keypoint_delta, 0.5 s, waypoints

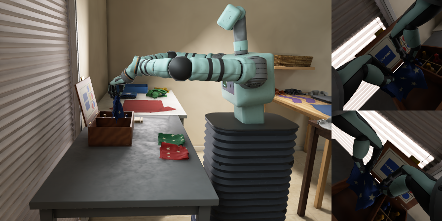R -244 245 1327, -9 97 -24, -95 -15 -26, 0, tips 13 30 104, 19 41 105, 3 44 103. L -238 245 1259, -13 97 21, 98 15 -11, 0, tips 14 -30 105, 19 -42 106, 4 -43 105. Base. Camera 478, 1 24 97, 100 -3 0

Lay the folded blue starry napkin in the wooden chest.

R446613505431487494442480496t501519492i496485493m500498499 L445612504430486494441479493t501481492i497514494m499505498 B500500500
